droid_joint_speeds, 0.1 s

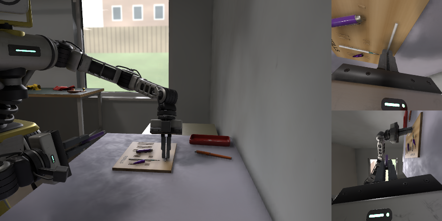R joints -1 30 -9 101 -56 64 -9, 393 -110 140, 22 97 10, 20 6 -98, 8. L joints 62 36 -76 76 -96 66 138, 529 148 25, 9 -36 -93, 97 24 0, 4. Torso joints 363. Base. Camera 780 -617 334, -31 93 -19, 95 31 0

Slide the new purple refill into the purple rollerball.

[-0.01, 0.00, 0.01, 0.01, 0.00, 0.00, -0.01, 1.00, 0.29, 0.13, -0.22, 0.24, 0.12, 0.03, 0.00, 1.00, 0.001, 0.000, 0.000, 0.00]
